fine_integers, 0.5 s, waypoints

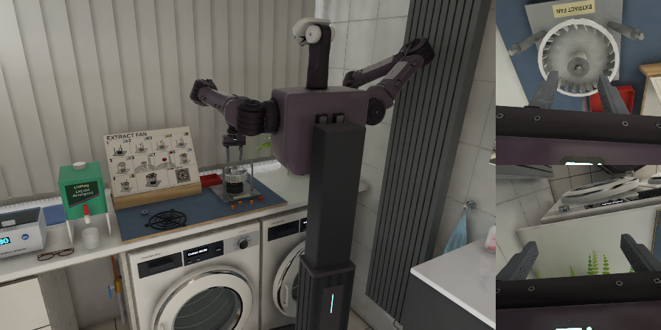R 366 -342 315, 0 0 -100, -9 100 0, 110. L 566 164 201, 0 0 -100, 3 100 0, 52. Base. Camera -956 533 739, 90 -26 -34, -28 -96 0
36562,-34237,31495,1484,-31339,-48,11000,56626,16371,20135,424,31377,-30,5183,0,0,0

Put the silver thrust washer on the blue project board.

36629,-34231,31485,1484,-31334,-21,11000,56706,16372,16039,416,31376,-19,5183,20,-8,4
